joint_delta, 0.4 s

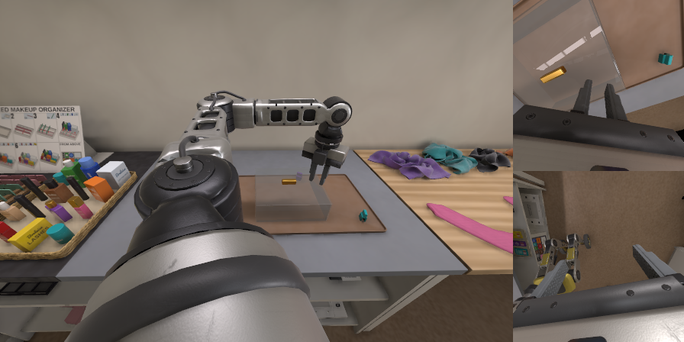R joints 17 136 2 97 138 -104 6, 281 -412 1223, 0 0 -100, 0 -100 0, 110. L joints 92 82 -90 104 91 -92 56, 387 424 940, 0 0 -100, 56 -83 0, 23. Torso joints 385. Base. Head 71 36. Camera 68 83 1274, 26 77 -58, 95 -32 0

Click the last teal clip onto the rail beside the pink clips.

R499503499498502500498500 L513308457354509534657500 T499 B500500500
